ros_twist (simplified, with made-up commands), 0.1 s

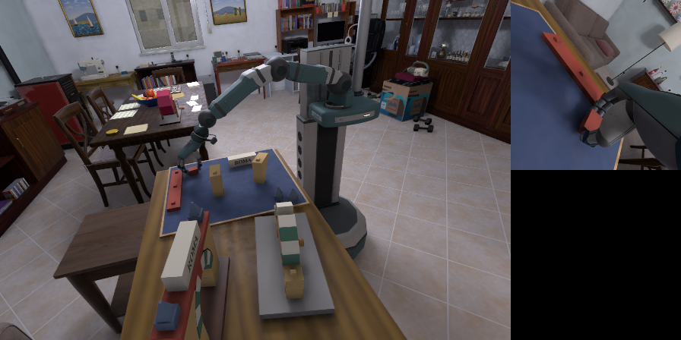R 179 -752 36, -4 -1 -100, 20 -98 0, 38, tips 15 17 125, 21 70 126, 4 70 126. Base. Camera 1160 -640 589, -84 15 -53, 23 97 -9

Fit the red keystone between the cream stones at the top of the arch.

twist: {linear: {x: 0.000, y: 0.000, z: 0.000}, angular: {x: 0.00, y: 0.00, z: 0.00}}
gripper: {position: 0.021}
thumb: {thumb_x: 0.005, thumb_y: 0.055, thumb_z: -0.012}
index: {index_x: -0.005, index_y: -0.033, index_z: -0.011}
middle: {middle_x: 0.005, middle_y: -0.016, middle_z: -0.005}
cmd_vel: {linear: {x: 0.000, y: 0.000}, angular: {z: 0.00}}
